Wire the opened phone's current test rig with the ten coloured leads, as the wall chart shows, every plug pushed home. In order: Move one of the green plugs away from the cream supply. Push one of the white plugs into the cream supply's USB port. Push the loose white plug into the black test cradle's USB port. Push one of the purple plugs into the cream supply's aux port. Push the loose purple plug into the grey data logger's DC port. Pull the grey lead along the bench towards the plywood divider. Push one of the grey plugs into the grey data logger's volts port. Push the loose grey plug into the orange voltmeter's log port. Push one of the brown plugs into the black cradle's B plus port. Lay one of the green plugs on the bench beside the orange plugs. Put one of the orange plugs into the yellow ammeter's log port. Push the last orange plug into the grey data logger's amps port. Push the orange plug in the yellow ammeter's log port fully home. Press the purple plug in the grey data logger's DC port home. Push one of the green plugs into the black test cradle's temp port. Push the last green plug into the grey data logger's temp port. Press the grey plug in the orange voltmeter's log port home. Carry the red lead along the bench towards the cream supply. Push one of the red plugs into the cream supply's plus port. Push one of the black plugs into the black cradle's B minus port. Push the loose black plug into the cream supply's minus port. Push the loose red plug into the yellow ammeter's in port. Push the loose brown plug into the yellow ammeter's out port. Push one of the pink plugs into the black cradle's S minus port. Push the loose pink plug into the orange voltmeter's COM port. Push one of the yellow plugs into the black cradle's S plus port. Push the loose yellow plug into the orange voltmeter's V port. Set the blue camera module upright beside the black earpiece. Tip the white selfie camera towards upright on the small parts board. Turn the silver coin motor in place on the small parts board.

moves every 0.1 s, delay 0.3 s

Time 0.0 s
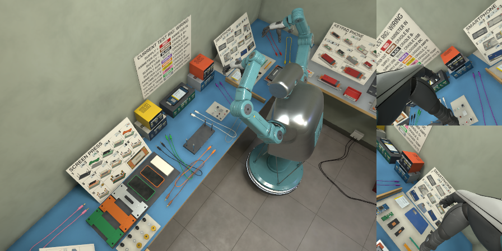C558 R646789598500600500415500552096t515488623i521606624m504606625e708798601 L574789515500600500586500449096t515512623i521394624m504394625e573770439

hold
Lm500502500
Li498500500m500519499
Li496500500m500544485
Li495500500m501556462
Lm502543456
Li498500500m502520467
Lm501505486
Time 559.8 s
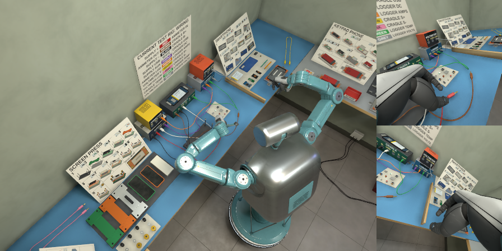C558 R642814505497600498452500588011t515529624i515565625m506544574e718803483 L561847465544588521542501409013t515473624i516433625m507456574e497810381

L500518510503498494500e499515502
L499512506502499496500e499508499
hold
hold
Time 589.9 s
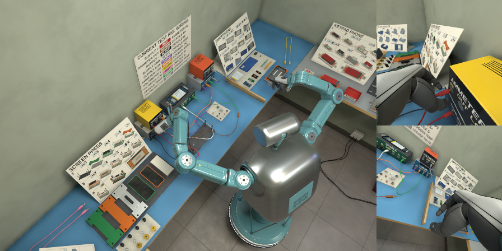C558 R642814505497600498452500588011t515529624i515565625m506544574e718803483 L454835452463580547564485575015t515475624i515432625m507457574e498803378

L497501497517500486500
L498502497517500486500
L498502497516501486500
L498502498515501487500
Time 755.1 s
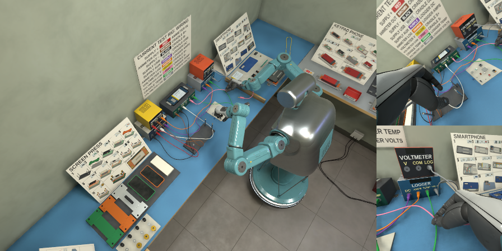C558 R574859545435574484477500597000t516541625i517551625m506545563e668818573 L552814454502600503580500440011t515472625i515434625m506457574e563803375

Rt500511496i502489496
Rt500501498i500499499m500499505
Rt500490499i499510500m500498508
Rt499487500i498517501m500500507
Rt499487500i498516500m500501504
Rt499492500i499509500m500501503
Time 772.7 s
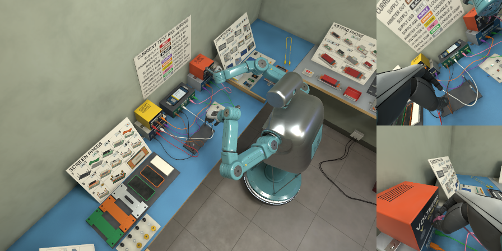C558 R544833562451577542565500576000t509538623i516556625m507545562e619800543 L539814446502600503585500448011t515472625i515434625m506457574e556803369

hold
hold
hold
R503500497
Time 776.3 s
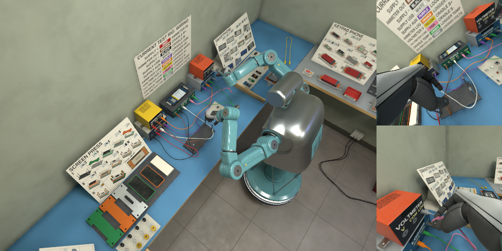C558 R556820552445572543562500579000t513535625i516557626m507544566e629782543 L537814450505599509585500447011t515472625i515434625m506457574e556803370

R490479511499494499500 L491504525513502492500
R489484511500495499500 L490505526514502491500
R485490513500497499500 L490505528514502491500
R481495516500497499500 L490506527514502491500
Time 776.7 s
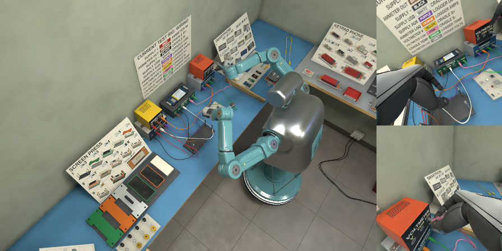C558 R553811556443573538555500583000t513535625i516557626m507544566e632779544 L535815459515596523584500445011t515472625i515434625m506457574e555805371

R478498519499498499500 L491506526513501492500
R477498520499498499500 L491506524513501492500
R480498516499498498500e484518492 L492506523512501492500
R485500512499499498500e485517492 L492508522511501493500e497505505
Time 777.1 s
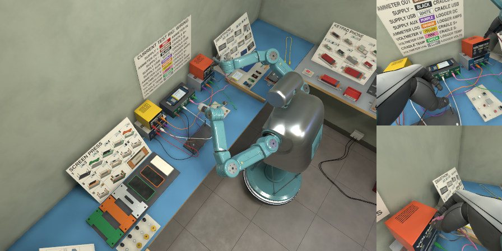C558 R545808563443575535552500585000t513535625i516557626m507544566e628781542 L531817471528587540582499443011t515472625i515434625m506457574e552808374

R492503506e490513497 L491510524512501492500
R498504501499500499500e496508501 L491510524512502492500
R501507499499500498500e500505503 L491512524512502492500
R502509499e500505506 L491513525512501492500
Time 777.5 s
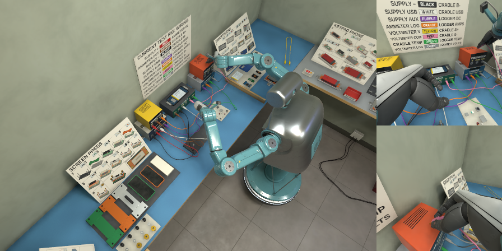C558 R539808568445577532551500586000t513535625i516557626m507544566e623788539 L528820482539575553581500441011t515472625i515434625m506457574e550810376

R502509498500500499500e500506507 L491513524511501492500
R502508499499500499500 L492512522510501492500
R501507499 L493511519509501493500
R501506499499500499500 L495509516508500495500
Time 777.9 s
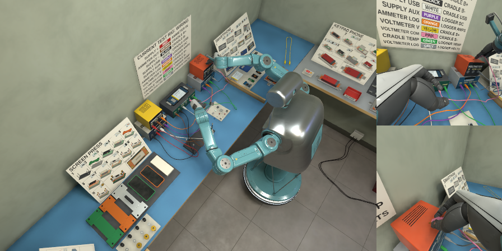C558 R540812567446578532551500586000t514535625i516556626m507544567e622790541 L525825493549560563579500439011t515472625i515434625m506457574e546814381

R501505499 L496506511506500496500
R501503499500500499500 L498504507
L499502504502500499500
hold
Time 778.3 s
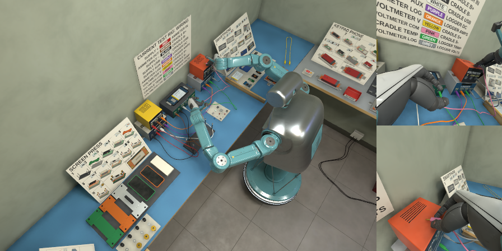C558 R540814567447579531551500586000t515535625i516556626m507544567e622791542 L523828500554549569579500438011t515472625i515434625m506457574e544818386

hold
hold
Rt500512496i502489496m500500502
Rt501520493i503481493m500500501
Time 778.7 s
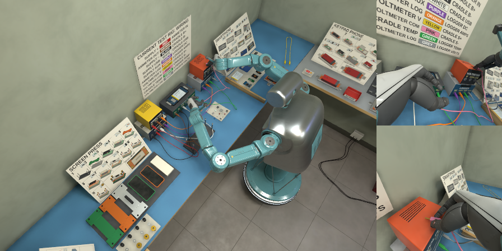C558 R540814567448580531551500586000t515535625i516556626m507544567e622791542 L523829501555547569579500438011t515472625i515434625m506457574e544819386

Rt502529487i505473487m500500499
Ri506472486m500500497
R501498500t503529487
R502495499m500500497
R503493497500500501500t503525489i505475488m500501498
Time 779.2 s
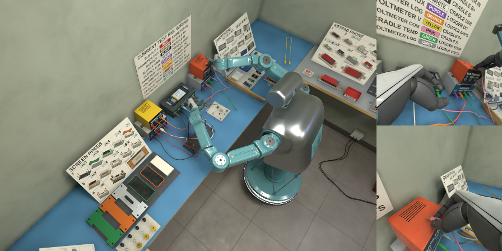C558 R540814567448580531551500586000t515536625i516556626m507544566e622791542 L523829501555547569579500438011t515472625i515434625m506457574e544819386

R506493495501500501500t502518494i503482493m500501498
R511497491501501501500t501514496i502486495m500501498
R516501487
R520504482500502501500e511490509
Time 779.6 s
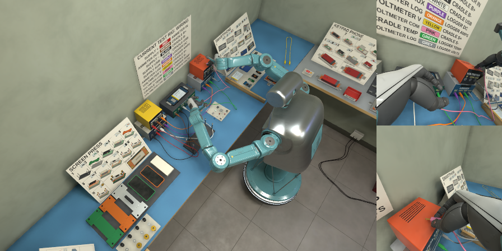C558 R541813566447579531551500586000t514536624i516556626m507545564e623789543 L523828501555547569579500438011t515472625i515434625m506457574e544819386

R522506481500503501500t503518494i503483493e512485504
R517509486500504501500t503520493i504480492e508488500
R509512492500504500500t503523491i504478490e502496498
R504517496500504500500t504525490i505476489 L499500500
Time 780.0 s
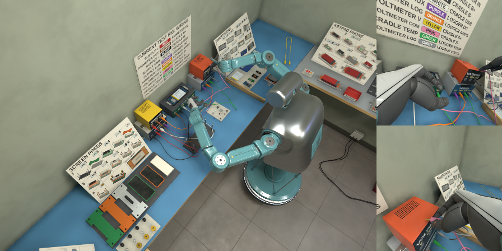C558 R549813559446578533553500585000t514536625i516556626m507545562e628785546 L523828501555547569579500438011t515472625i515434625m506457574e544819386

R501523498500504500500t503519493i503482493
R500526499500504500500t503514495i502486495e490515502
R500524499501505500500
R500519499500504500500
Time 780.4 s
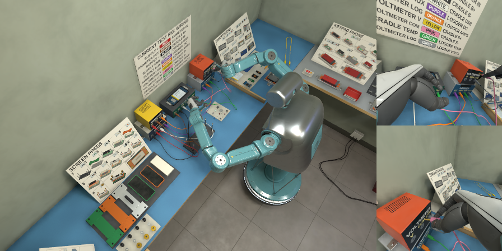C558 R552820557448577537558500582000t514536625i516555626m507545562e628786546 L522828501555547570579500438011t515472625i515434625m506457574e544819386

R499515500500504500500
R498511501500504500500
R497508502500504500500
R496507503500504500500
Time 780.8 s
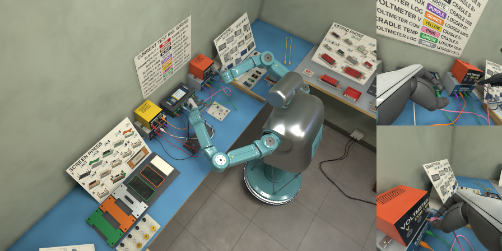C558 R552828556450577540562500578000t514535625i516556626m507545562e625791546 L522829501555547570579500438011t515472625i515434625m506457574e544819386

R496506504500504500500e493511497
R497504503500503500500e494511499
R498503502500502500500e496509500
hold
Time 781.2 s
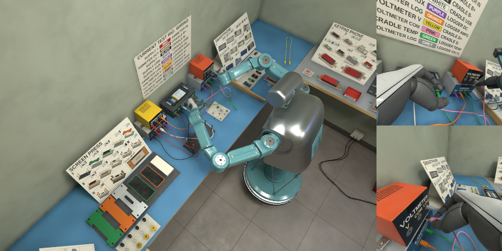C558 R551832558452577543567500574000t514535625i516556626m507545562e622794544 L522828501555547569579500438011t515472625i515434625m506457574e544819386

hold
hold
R499500500502501502500
R499501500503502504500e499506502
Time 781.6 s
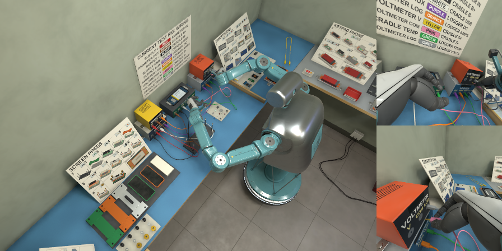C558 R550833558453577544569500573000t514535625i516556626m507545562e621797544 L522829501555547569579500438011t515472625i515434625m506457574e544819386

R499501500504502505500
R499501501505502506500
R499500500505502506500
R499501500504502504500e498506500
